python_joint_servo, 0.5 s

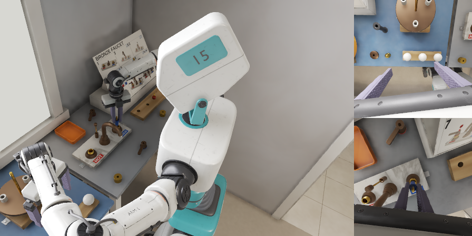R joints 103 42 -115 99 -83 73 -87, 476 -213 99, 0 0 -100, -64 -77 0, 21. L joints -32 121 35 111 114 -80 37, 404 338 231, 0 0 -100, 0 -100 0, 128. Torso joints 354. Base. Camera -2 649 1087, 14 -71 -69, -94 -32 14
right.servo_j([1.791, 0.726, -2.000, 1.720, -1.445, 1.271, -1.514])
right.gripper.move(0.021)
left.servo_j([-0.560, 2.117, 0.612, 1.937, 1.993, -1.394, 0.637])
left.gripper.move(0.128)
torso.move(0.354)
base.move(0.000, 0.000, 0.000)

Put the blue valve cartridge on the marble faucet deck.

right.servo_j([1.740, 0.717, -2.015, 1.704, -1.484, 1.227, -1.510])
right.gripper.move(0.000)
